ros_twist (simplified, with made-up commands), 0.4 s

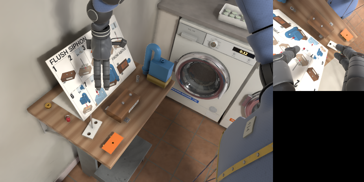R 673 -167 214, 0 -1 -100, -38 93 -1, 113, tips 0 -71 177, 15 64 178, -15 64 178. Camera 406 398 828, 14 -64 -75, -95 -31 8

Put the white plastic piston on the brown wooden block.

twist: {linear: {x: 0.010, y: 0.208, z: -0.122}, angular: {x: 0.00, y: 0.00, z: 0.68}}
gripper: {position: 0.085}
thumb: {thumb_x: 0.000, thumb_y: 0.025, thumb_z: -0.001}
index: {index_x: 0.000, index_y: -0.034, index_z: -0.005}
middle: {middle_x: 0.000, middle_y: -0.034, middle_z: -0.005}
